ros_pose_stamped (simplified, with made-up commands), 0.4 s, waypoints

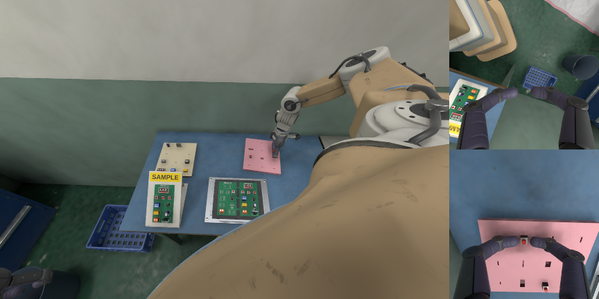R 281 -540 13, 0 0 -100, -65 76 0, 17, tips 0 -17 130, 0 17 131. L 320 287 200, 0 0 -100, 31 95 0, 19, tips 0 18 130, 0 -17 130. Base. Head -40 53. Camera 73 -49 659, 46 -39 -80, -64 -77 0
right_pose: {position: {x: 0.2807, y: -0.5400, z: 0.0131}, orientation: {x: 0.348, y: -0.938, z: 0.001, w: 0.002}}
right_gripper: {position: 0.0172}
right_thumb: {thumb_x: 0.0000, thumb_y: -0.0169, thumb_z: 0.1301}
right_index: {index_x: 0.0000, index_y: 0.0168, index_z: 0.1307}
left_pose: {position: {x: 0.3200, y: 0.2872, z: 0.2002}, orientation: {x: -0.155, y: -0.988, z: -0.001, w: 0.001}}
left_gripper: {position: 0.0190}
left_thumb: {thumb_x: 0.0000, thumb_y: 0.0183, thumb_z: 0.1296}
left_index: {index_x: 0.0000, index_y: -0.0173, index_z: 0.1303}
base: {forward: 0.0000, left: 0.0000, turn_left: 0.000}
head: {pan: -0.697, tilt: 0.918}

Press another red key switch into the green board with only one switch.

right_pose: {position: {x: 0.2807, y: -0.5398, z: 0.0133}, orientation: {x: 0.354, y: -0.935, z: -0.002, w: 0.000}}
right_gripper: {position: 0.0071}
right_thumb: {thumb_x: 0.0000, thumb_y: -0.0114, thumb_z: 0.1277}
right_index: {index_x: 0.0000, index_y: 0.0077, index_z: 0.1275}
left_pose: {position: {x: 0.3200, y: 0.2870, z: 0.2002}, orientation: {x: -0.155, y: -0.988, z: 0.002, w: 0.002}}
left_gripper: {position: 0.0192}
left_index: {index_x: 0.0000, index_y: -0.0170, index_z: 0.1302}
base: {forward: 0.0000, left: -0.0001, turn_left: 0.000}
head: {pan: -0.695, tilt: 0.918}
